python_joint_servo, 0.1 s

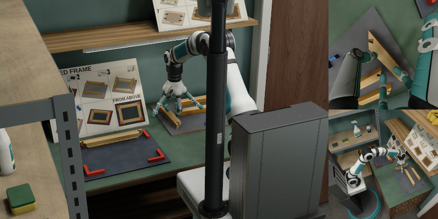R joints -2 35 84 0 59 3, 677 17 60, 3 0 -100, 100 -2 3, 54, tips 0 -36 146, 113 -36 129, 21 28 147, -20 28 146, -112 -36 130. Torso joints 600. Base. Camera -1056 694 976, 84 -31 -44, -35 -94 -2
arm.servo_j([-0.028, 0.611, 1.465, -0.004, 1.032, 0.052])
arm.gripper.move(0.054)
arm.move_thumb(0.000, -0.036, 0.146)
arm.move_index(0.113, -0.036, 0.129)
arm.move_middle(0.021, 0.028, 0.147)
arm.move_ring(-0.020, 0.028, 0.146)
arm.move_little(-0.112, -0.036, 0.130)
torso.move(0.600)
base.move(0.000, 0.000, 0.000)

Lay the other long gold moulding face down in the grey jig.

arm.servo_j([0.056, 0.640, 1.419, 0.000, 1.042, -0.028])
arm.move_thumb(0.000, -0.035, 0.146)
arm.move_index(0.112, -0.036, 0.130)
arm.move_middle(0.020, 0.028, 0.147)
arm.move_little(-0.114, -0.037, 0.128)
